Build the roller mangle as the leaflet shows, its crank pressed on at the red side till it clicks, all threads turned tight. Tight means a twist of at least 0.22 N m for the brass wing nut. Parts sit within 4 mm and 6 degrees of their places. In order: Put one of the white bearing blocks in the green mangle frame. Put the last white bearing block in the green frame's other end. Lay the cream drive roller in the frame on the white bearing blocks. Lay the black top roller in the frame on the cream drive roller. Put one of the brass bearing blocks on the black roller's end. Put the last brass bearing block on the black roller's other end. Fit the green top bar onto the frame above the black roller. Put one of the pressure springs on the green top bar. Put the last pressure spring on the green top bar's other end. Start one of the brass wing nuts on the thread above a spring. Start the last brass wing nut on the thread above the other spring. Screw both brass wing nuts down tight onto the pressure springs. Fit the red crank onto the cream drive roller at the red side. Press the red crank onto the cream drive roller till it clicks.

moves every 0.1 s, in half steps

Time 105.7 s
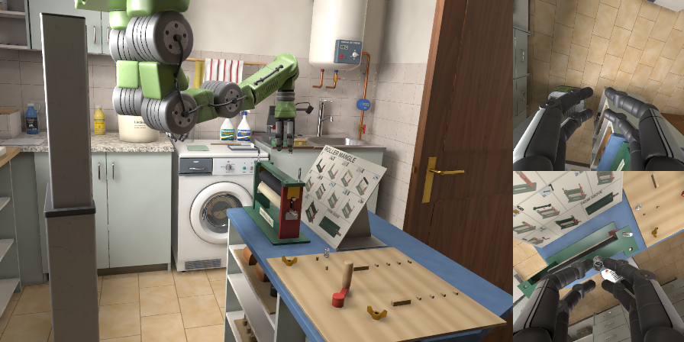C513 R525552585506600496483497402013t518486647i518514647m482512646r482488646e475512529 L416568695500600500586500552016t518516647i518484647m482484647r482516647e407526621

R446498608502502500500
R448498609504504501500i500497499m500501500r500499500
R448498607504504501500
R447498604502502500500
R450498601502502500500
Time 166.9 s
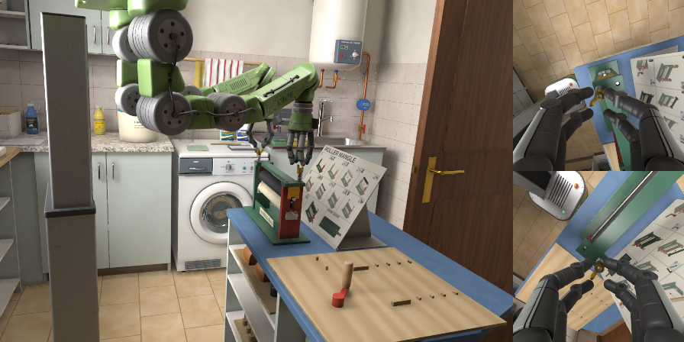C513 R537559563502600499537500593015t518485647i518516646m482516647r482484646e479520518 L506559632499600500599501511015t518516646i518485647m482485647r482516646e440518598

R499500496500382500500e502506500 L498498500502382498500e502498500
R499500496500382500500 L496498497502382500500e504500501
R500498498500384500500e500492498 L498498498500384500500e504500503
R500498498500382500500e504500501 L498498498500382500500e504500503
R498500498500382500500e504506501 L498500498500382500500e504502503
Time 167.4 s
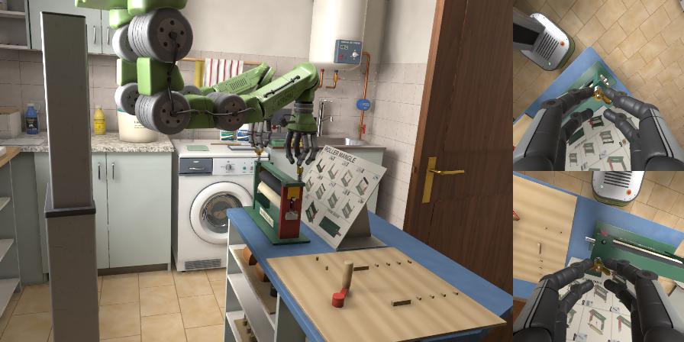C513 R537559563502600501433500574015t518485647i518516646m482516647r482484646e478520517 L506559632499600500534500594015t518516646i518485647m482485647r482516646e440518598

R498498498500382500500e504504501 L498498500500382498500e502500500
R500498498500386500500e504504501 L498498500500386498500e502498500
R500502498500406498500 L498502498500406500500
R498506498500430498500 L498508498500430500500e504508501
R498514498500460500500 L498514498502460500500e500506500
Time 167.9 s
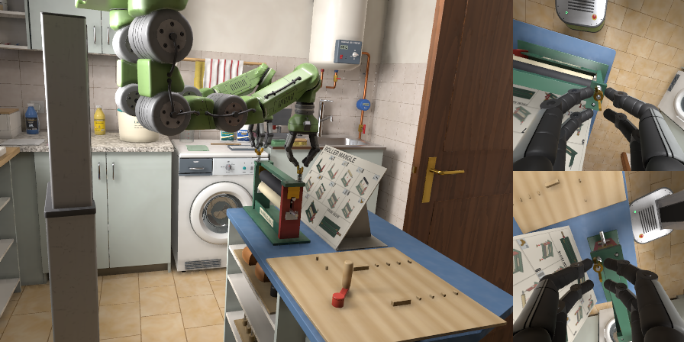C513 R538560563501600502401501489015t518485647i518516646m482516647r482484646e479520516 L506559632500600500444500583015t518516646i518485647m482485647r482516646e440519598

R498520498t500503500i500498501m500497500r500502501 L496520497t500498500i500503500m500503500r500498500e500508500
R498520498t500506500i500496501m500495500r500504501 L496520497t500496500i500505500m500505500r500496500
R498512500500508500500m500495500r500504500 L498512500500508500500t500496500i500505500r500495500
R496506499500544500500t500506500i500494500m500495500r500506500 L498506500500544500500t500496500i500505500m500505500r500495500
R496502497500584500500t500500499i500494500m500495500r500506500 L498502500498582500500t500496500i500501500m500505500r500495500
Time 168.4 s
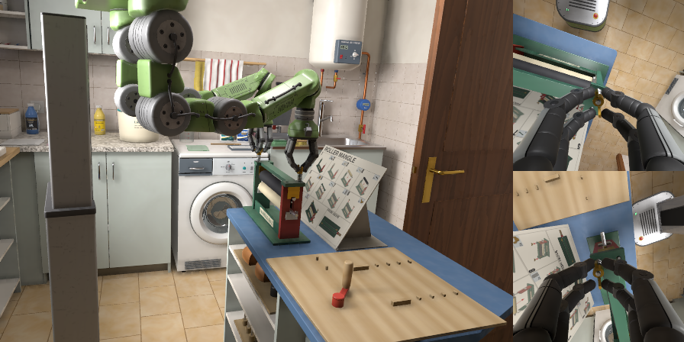C513 R538564563500600502400501498007t518489647i518512647m482511647r482488647e479523516 L506564632500600501451499587007t518511646i518488647m482489647r482512647e439520597

R494500497500600500500i500494499m500495500 L496500499498600500500t500496500m500505500r500501500
R496500499500602500500i500494499m500499499r500506499 L496498497500604500500t500496500m500505500r500501500
R496500499500602500500t500510497i500491496m500491496r500508496 L496498497500604500500t500496500
R496500497500604500500t500517494i500484491m500482491r500516491 L498498498500602500500t500499500i500504498m500502499r500496499
R496498497500604500500t501521491i500479487m500475487r500522487e505508505 L498498500500602500500t500496497i500512495m500509495r500488495e504496501
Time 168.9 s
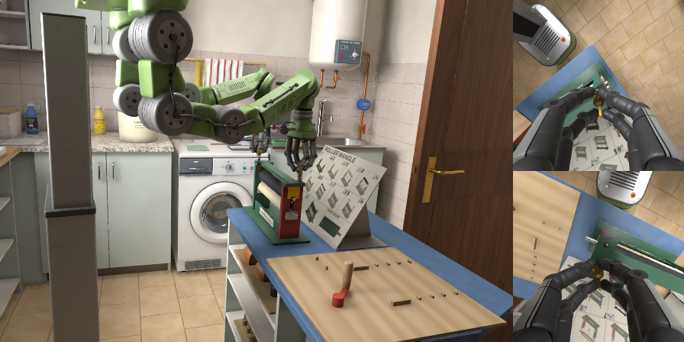C513 R537564563502600501442501581000t518490647i518505646m482509647r482493646e479529518 L506564632499600500544500590002t518506646i518488647m482495647r482513647e438515597

R496498499500602500500i500478487m500476487 L498498500500604500500t500490494i500521490m500517490r500479490
R496498499500602500500i500477486e505504505 L498498498500604500500t500485492i500526487m500523486r500475487e504502501
R496498499500604500500e504498503 L498496498500602500500t500486493i500524488e506506501
R496498499500604500500i500478487 L498496498500602500500i500523488m500522487r500477489
R496498499500602500500 L498496498500604500500
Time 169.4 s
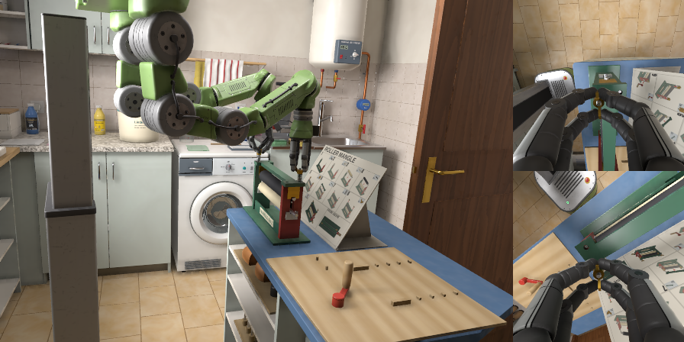C513 R537564563501600499535501594000t518492646i518506646m482508646r482494646e480529519 L506564632499600500599501514000t518505645i518491646m482496646r482510646e438515597

R496498499500602498500 L496496497500604500500r500478489
R496498497500604498500 L496496497498604500500
R496498497500604500500e496466497 L496496497498604500500e507518505
R496498497500596500500t500512494i500483491m500482491r500516492 L496496497500596500500t500490495i500517492m500517491r500483492
R494496497502558498500t500504498i500494497m500493497r500506497 L496496497500558498500t500496499i500506498m500506498r500494498
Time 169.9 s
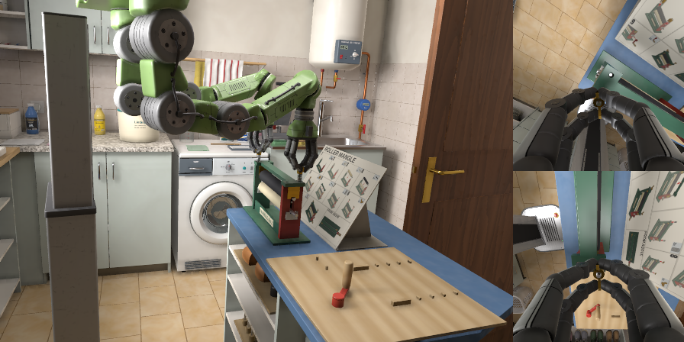C513 R538564564500600498597501525000t519492646i518506646m482508646r482494646e480526519 L506564632499600500568501426000t518505645i518491646m482496646r482510646e438515597

R494496497502520498500t500499500i500501500m500501500r500499500 L496496497500520500500t500501500i500499500m500499500r500501500
Rt500498500e500478500 Lt500501500i500499500m500499500r500501500
Rt500498500i500501500m500501500r500498500e500476500 L496498497500500500500t500502499i500498499m500498499r500501499
Rt500498500i500501500m500501500r500497500 Lt500502499i500498499m500498499r500502499
Rt500494500i500505499m500504499r500493500e502482500 Lt500506500i500495500m500493500r500505500
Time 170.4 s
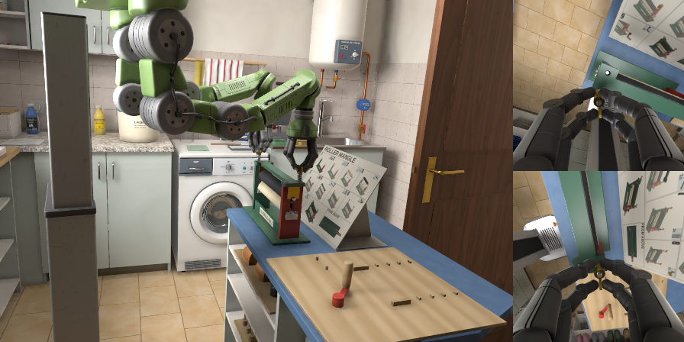C513 R537564564500600498599500516004t519490646i518510647m482512647r482492646e480526518 L506564632499600501561501420004t518508645i518488646m482493646r482513646e438514597

Rt500495500i500506499m500504499e502482500 Lt500506501m500492501r500505500
R498500498500500500500i500506500m500504499r500494501 Lt500505501i500498500r500503500
Ri500503501m500502500e502482500 Lt500503501r500499500
R498498500 Lm500498500
Rm500499500 Lr500499500
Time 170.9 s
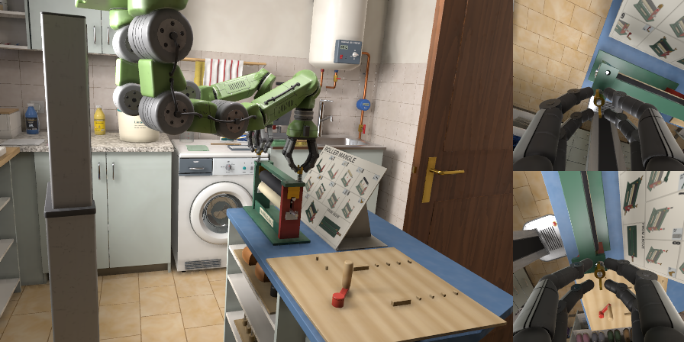C513 R537564563500600498599500516015t519485647i518516647m482516646r482485647e480525518 L506564632499600500561501421014t518515646i518485646m482485647r482516646e438514597

hold
hold
R498488498 L498488498e506504503
R498478498500496500500 L498478498500496500500e508500503
R498474498500476500500e504490503 L498474498500478500500e508496503
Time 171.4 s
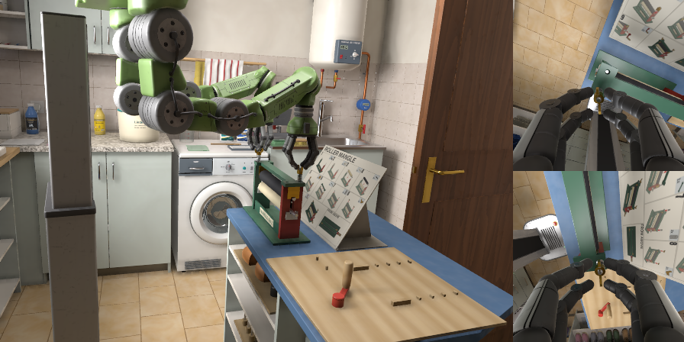C513 R537561564500600498598500520015t519485647i518516647m482515646r482485647e480523518 L506561632499600500563501423014t518515647i518485646m482485646r482516646e438515597

R498476498500452500500 L498476498500452500500
R496486497500420500500 L498486500500420500500
R496494497500396500500 L498494500502396500500
R497500495498386500500 L496500497502386500500
R498498498498382500500e498492500 L498498498500382498500e504510503
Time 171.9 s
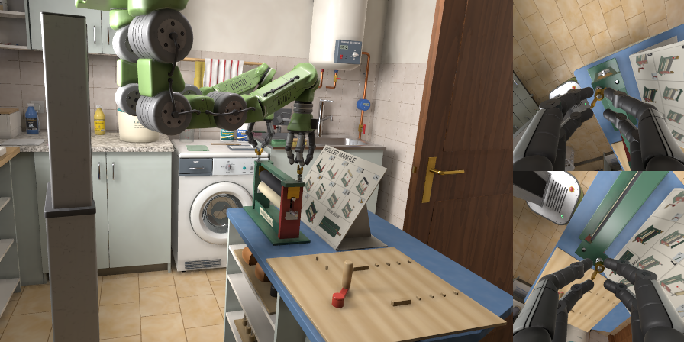C513 R537559563502600498548501588015t519485647i518516647m482515646r482485647e478519518 L506559632499600500600501499014t518515647i518485646m482485646r482516646e440518598

R498498498500382500500e502502502 L498498498500382498500e502498502
R498498498500382500500e502506500 L498498500500382500500e504498501
R499500496500382500500e504504501 L498498498500382500500e504500501
R501498496500382500500e500502500 L498498498502382500500e504500501
R501498496500384500500e502500498 L498498498502384500500e504500501
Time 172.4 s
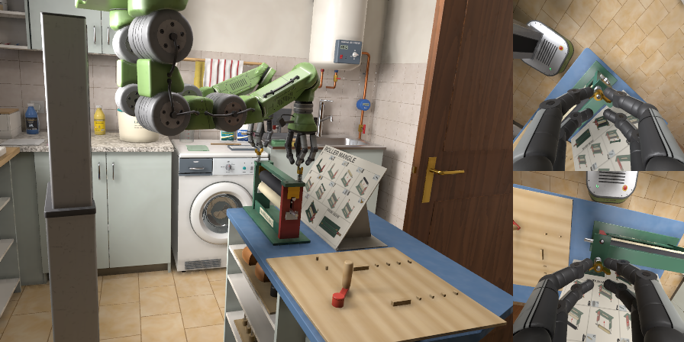C513 R537559563502600501441501581015t519485647i518516647m482515646r482485647e478520517 L506559632499600500544500590014t518515647i518485646m482485646r482516646e440518598

R498500498500382500500e502500500 L498498498500384500500e504500503
R498500498500382500500e502500502 L498498500500382500500e502500502
R498498498500386500500e504498501 L498500500500386500500e502502502
R500502498500406500500 L498504500500406498500
R500506498500430500500 L498506498502430500500e502512500
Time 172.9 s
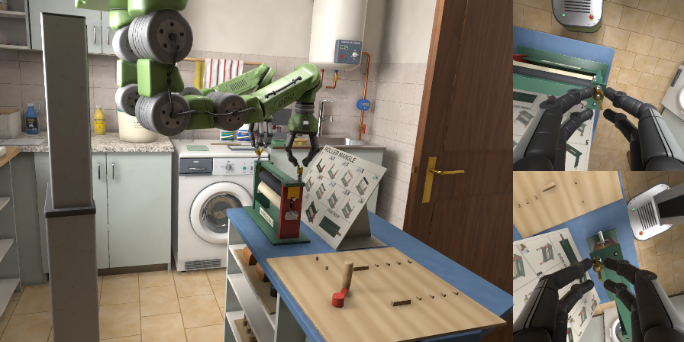C513 R538560563500600502400500495015t519485647i518516647m482515646r482485647e479519516 L506559632500600500449500586014t518515647i518485646m482485646r482516646e440519598

R498514500500462498500 L496514497500460500500
R496520499500488498500t500503500i500497500m500498500r500503500 L496520497t500497500i500502500m500502500r500498500
R496520497t500505500i500494500m500496500r500505500 L496520497t500495500i500504500m500505500r500496500
R498512498500508500500r500506500 L498512500500508500500t500495500
R498506498500544500500t500505500i500494500m500496500r500506500 L498506500500544500500t500495500i500504500m500505500r500496500
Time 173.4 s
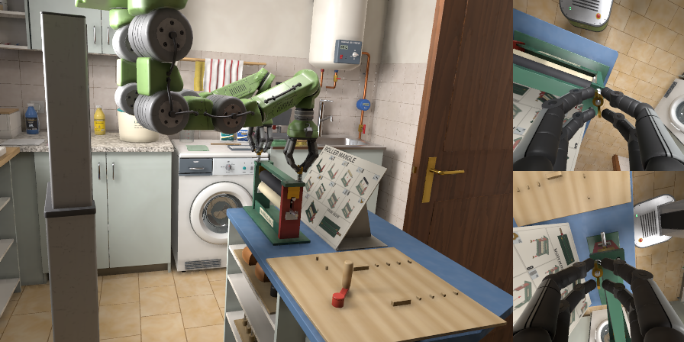C513 R538564563501600502400501490007t519488647i518511647m482512646r482489647e478521516 L506564632500600500445500583007t518510647i518487646m482489647r482513646e440522598

R498502498500582500500t500499500i500494500m500496501r500506500 L498502498500582500500t500495500i500499500m500505500r500496500
R494500497500600500500t500499500i500494500m500496501r500506500 L498500498500600500500t500495500m500505500r500501500
R494498499500604500500t500502499i500498499m500500499r500502499 L496500497500604500500t500496500m500505500r500501500
R496500499500604500500t500510496i500491495m500491495r500509495 L496498497500604500500t500499499i500504499m500503499r500496499
R496500499500604500500t500517493i500484490m500482490r500517490 L498498498500602500500t500494496i500513495m500509495r500486495
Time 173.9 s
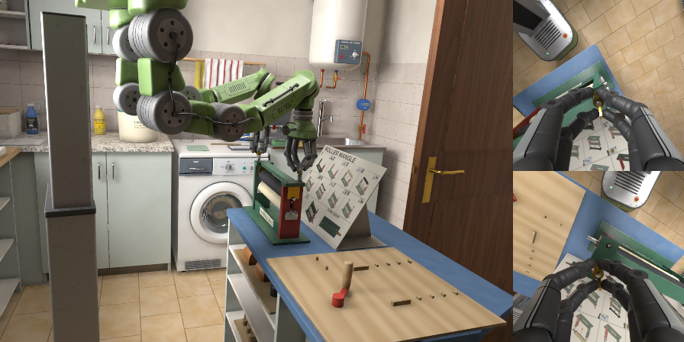C513 R537564563502600500434501575000t518489647i518505646m482510646r482494646e479527517 L506564632500600500535500594003t518505646i518486646m482495646r482513647e438518597

R496498499502602500500t500520491i500478487m500476487r500523487 L498498498500602500500t500489493i500522491m500517490r500477490
R496498499502602500500t500518491m500477488 L498498498500604500500t500485491i500524488m500520487r500475487
R496496497500602500500r500523487 L496496497500604500500t500486492i500522489m500520488r500477488e504496501
R496496499500604500500 L496496497500604500500e506504503
R496496499500604500500 L496496497500602500500
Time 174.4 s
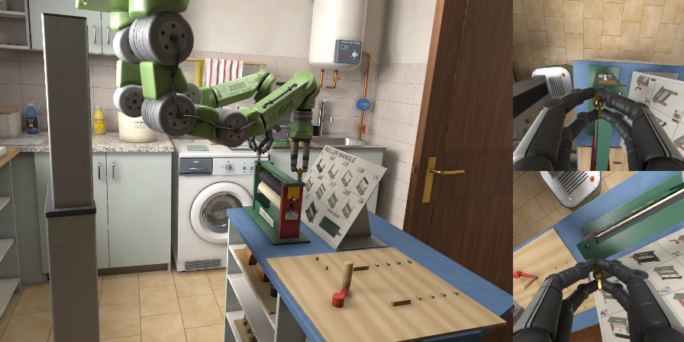C513 R537565563502600499526501597000t518492646i518504645m482509646r482495646e480530519 L506564632499600500597501523000t519504645i518489646m482496645r482510646e438516597

R496496497500602500500 L496496497500602500500e506498503
R496496497500602500500 L496496497500604500500e506506503
R496496499500604498500 L496496497500604500500
R494496497500602498500 L496496497500602500500
R494496497500596500500t500512494i500483491m500482491r500516491 L496496497500596500500t500490495i500516493m500515492r500483492
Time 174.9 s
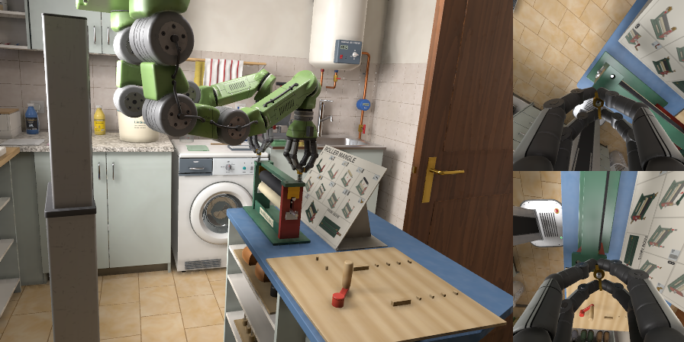C513 R537565564500600498594501533000t518492646i518505646m482510646r482496645e480529519 L506564632499600501574501432000t519504645i518489646m482496645r482510646e438514597

R496498497500560500500t500504498i500494497m500493497r500505497 L496496497500560500500t500496499i500506498m500505498r500494498
R494496497t500499500i500499500m500499500r500499500 L496496497500522500500t500501500i500499500m500499500r500501500
Rt500499500i500501500m500501500r500498500 Lt500501500i500499500m500499500r500501500
R496498497500500500500t500498500m500501499r500498500 Lt500502499i500499499m500499499r500501499
Rt500498500i500501499m500501499r500497500 Lt500502499i500498499m500498499r500502499
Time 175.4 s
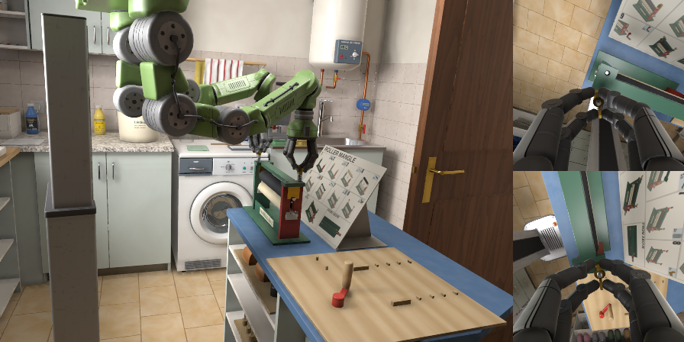C513 R537564564500600498599501515003t518489646i518508646m482513647r482493646e481529519 L506564632499600501560501420003t519507645i518487646m482493645r482513646e438513597

Rt500496500i500505499m500503499r500493500 Lt500507500i500495500m500494500r500505500
Ri500507500m500504500r500492501 Lt500507501i500495501m500493501r500505500
Rt500497500i500507500 Lt500506501i500497501m500493501r500503500
Ri500504501m500501501 Lt500503501i500500501m500496501r500499500
Rm500499500 Lt500502501i500502500
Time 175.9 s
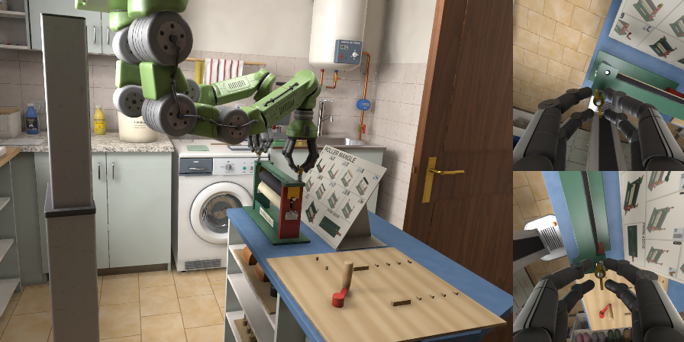C513 R537564563500600498599501516015t518485646i518516646m482517647r482485647e481529519 L506564632499600501560501420015t519515646i518483647m482486646r482516646e438513597

Rr500499500 Lm500499501
Rm500499500 Li500501500
Lm500499500
hold
R496496499 L496496499
R496488499 L498488500
R498480498500496500500 L498480498500496500500e508500503
R498476498500476500500 L498474498500476500500e509508506
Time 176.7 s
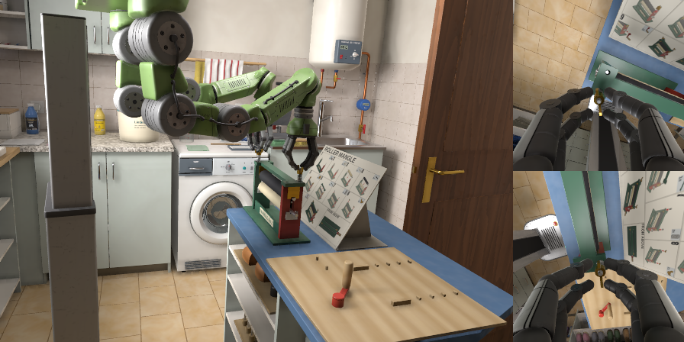C513 R537562564500600498599501517015t518485646i518516647m482516647r482485646e481526519 L506562632499600501561501421015t519515647i518484647m482484646r482515646e438512597

R496476497500452500500 L498476498500452500500e511514506
R496486497500420500500 L498486498500420500500e511520506
R496494497500396500500e500490500 L498496498500396500500e509518504
R499498496500386500500 L498498500502386500500
R499500496500382500500 L498498500502382500500e506514503
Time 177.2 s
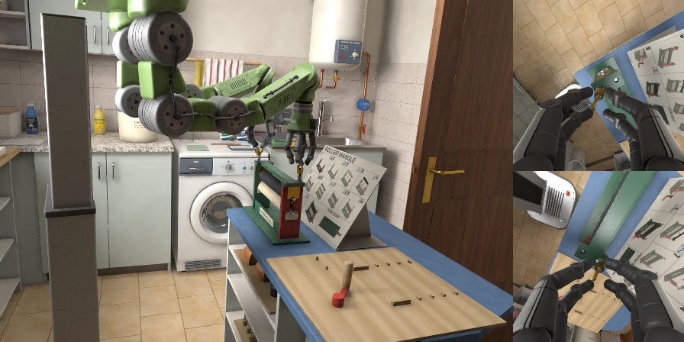C513 R537559563501600498557501582015t518485646i518516647m482516647r482485646e479522518 L506559632499600500599501488015t519515647i518484647m482484646r482515646e440517598

R498498498500382500500e496492497 L498498498500382498500e504508503
R498498498500384500500e502502500 L496498497500384498500e502502502
R499498496500384500500e504506501 L496500497500384500500e504500501
R499498496500382500500e504504501 L498498498502382500500e504498501
R498500498500382500500 L498498498502382500500e504500501
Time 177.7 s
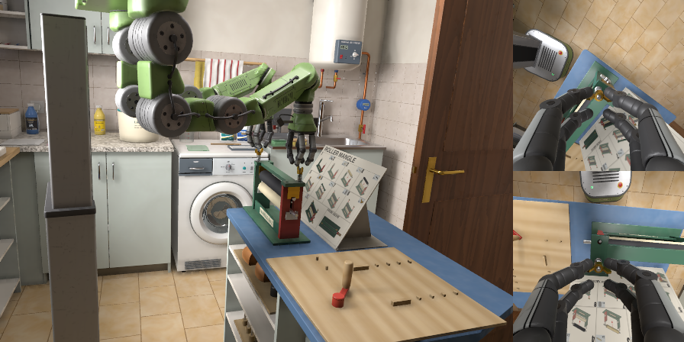C513 R537559563502600500451501587015t518485646i518516647m482516647r482485646e479522517 L506559632499600500554500584015t519515647i518484647m482484646r482515646e440518598

R500498498500384500500e500492498 L498498498500382500500e504500503
R500498498500384500500e504500501 L498498500500382498500e504500503
R498500498500386500500e506504503 L498500500500386498500e502502502
R498502498500404500500 L498502498500406500500
R500506498500430500500e502498500 L498506498500430500500e504504501
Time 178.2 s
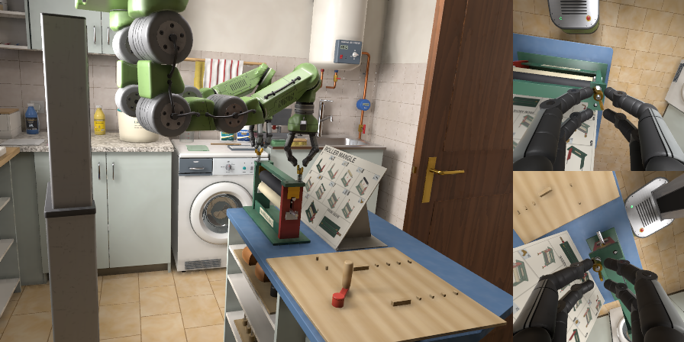C513 R537560563500600502400500501015t518485646i518516647m482516647r482485646e479521517 L506559632500600500454500589015t519515647i518484647m482484646r482515646e440519598

R498514500500462498500 L498514498500462500500
R498520500t500502500i500497500m500497500r500503500 L496520497t500497500i500503500m500502500r500498500
R498518498500498500500t500504500i500495500m500495500r500505500 L496520499500498500500t500494500i500505500m500504500r500496500
R498514498500508500500i500495500m500495500 L498514500500508500500i500505500r500496500
R498506498500550500500t500504500i500495500m500495500r500505500 L498506498500548500500t500494500i500505500m500504500r500496500
